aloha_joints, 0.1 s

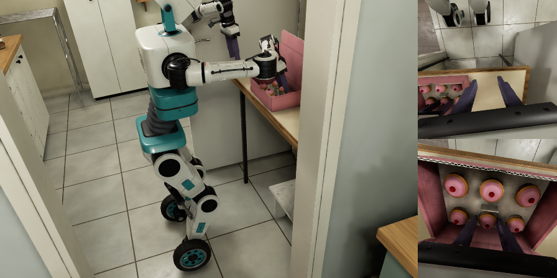R joints 89 17 -93 84 71 -79 69, 574 -44 907, 34 0 -94, -1 100 0, 52. L joints 97 45 -75 119 96 -103 80, 404 171 1029, 14 0 -99, -10 99 -2, 55. Torso joints 346. Base. Camera -148 -1436 1679, 19 81 -56, 95 -28 -9
[1.689, 0.789, -1.304, 2.072, 1.681, -1.793, 1.394, 0.43, 1.561, 0.299, -1.621, 1.473, 1.241, -1.385, 1.209, 0.41, 0.346, 0.000, 0.000, 0.000]

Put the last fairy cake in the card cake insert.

[1.688, 0.791, -1.307, 2.076, 1.678, -1.790, 1.396, 0.43, 1.604, 0.300, -1.619, 1.478, 1.281, -1.403, 1.204, 0.41, 0.347, 0.000, 0.000, 0.000]
